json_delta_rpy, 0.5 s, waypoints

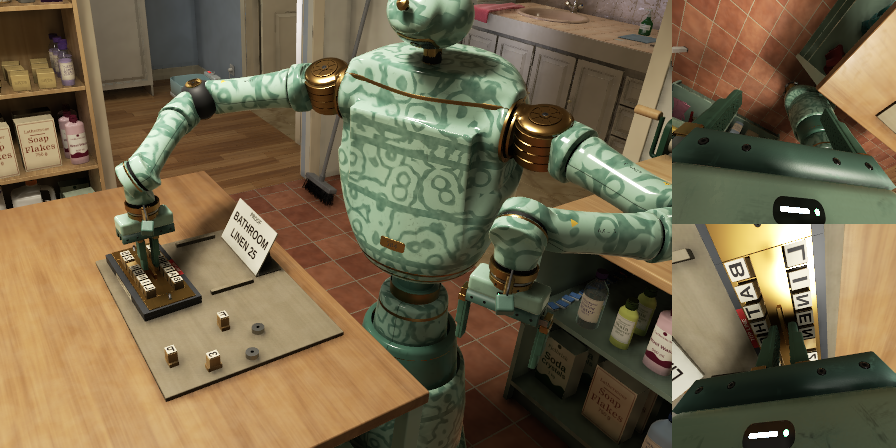R 454 -432 63, -1 0 -100, 93 -36 -1, 14. L 396 322 182, 0 0 -100, 0 -100 0, 110. Base. Camera 1166 506 799, -73 -47 -49, -56 83 4

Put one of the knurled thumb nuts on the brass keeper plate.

{"right": {"position": {"x": -5.5, "y": 112.5, "z": 16.8}, "rotation": {"roll": 0.4, "pitch": -0.2, "yaw": 34.1}, "grip": 0.34}, "left": {"position": {"x": -0.2, "y": 0.2, "z": 0.2}, "rotation": {"roll": 0.0, "pitch": -0.1, "yaw": 0.0}}, "base": {"forward": 0.0, "left": -0.1, "turn_left": 0.0}}
